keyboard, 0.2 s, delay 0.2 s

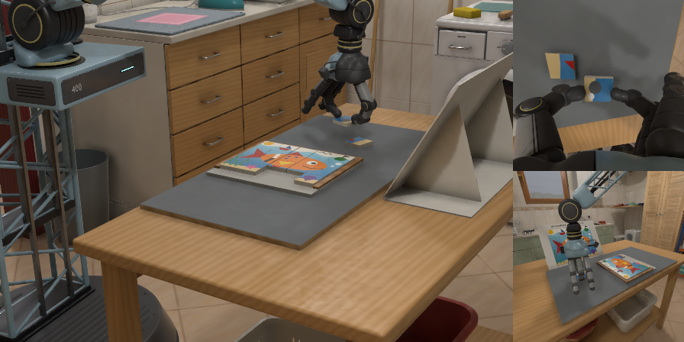R 208 610 2008, -3 100 3, -66 -4 75, 39, tips 0 -33 158, 30 114 165, 0 30 160, -30 113 167. Camera 667, -1 35 94, 100 3 0

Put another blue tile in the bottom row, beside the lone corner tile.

> a26 s53 e13 x15
